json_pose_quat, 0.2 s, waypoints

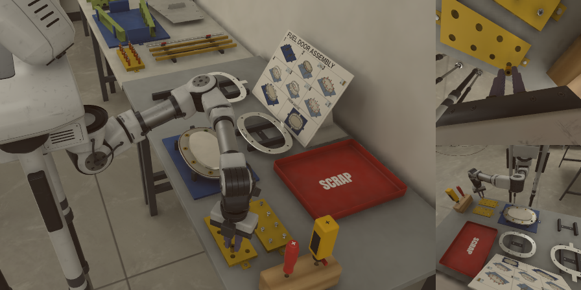R 519 -335 908, 0 0 -100, 64 -77 0, 16. Base. Camera 191 -951 1788, 33 71 -62, 91 -41 1
{"arm": {"position": [0.519, -0.335, 0.908], "rotation": [0.001, 0.940, 0.341, -0.001], "gripper": 0.016}, "base": [0.000, 0.000, 0.000]}

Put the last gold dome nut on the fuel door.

{"arm": {"position": [0.526, -0.310, 0.944], "gripper": 0.000}}
